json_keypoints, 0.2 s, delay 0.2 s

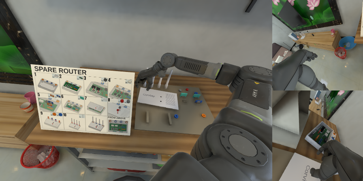R 441 -414 79, -4 7 -100, 84 55 1, 30, tips 15 16 124, 15 78 125, 6 44 74, -10 40 66, -21 39 59. L 296 417 327, 0 0 -100, -98 -17 0, 96, tips 15 12 123, 21 -106 124, 4 -106 125, -13 -107 122, -28 -104 102. Base. Head -39 40. Camera 110 -54 533, 52 -48 -70, -63 -77 7
{"right": {"points": [445.1, -422.3, 198.6, 419.7, -427.8, 78.8, 461.5, -400.4, 79.1], "thumb": [14.6, 15.8, 124.2], "index": [15.3, 77.8, 125.4], "middle": [6.4, 43.7, 74.1], "ring": [-10.1, 39.9, 66.2], "little": [-21.1, 39.3, 59.4]}, "left": {"points": [295.9, 417.6, 447.3, 239.0, 407.3, 327.2, 353.3, 427.4, 327.5], "thumb": [15.1, 12.0, 123.1], "index": [21.1, -105.7, 124.2], "middle": [4.0, -106.2, 125.3], "ring": [-12.5, -106.9, 121.5], "little": [-28.1, -104.4, 102.2]}, "base": [0.0, 0.0, 0.000], "head": [-0.686, 0.700]}

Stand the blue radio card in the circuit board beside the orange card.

{"right": {"points": [346.6, -485.9, 195.6, 323.3, -495.5, 75.7, 362.1, -465.1, 75.9], "thumb": [15.3, 16.5, 124.2], "index": [15.5, 77.4, 125.9], "middle": [6.4, 43.7, 74.2], "ring": [-10.2, 40.3, 65.7], "little": [-20.7, 38.8, 59.6]}, "left": {"points": [295.4, 417.6, 447.4, 238.6, 407.3, 327.3, 352.9, 427.5, 327.6]}}
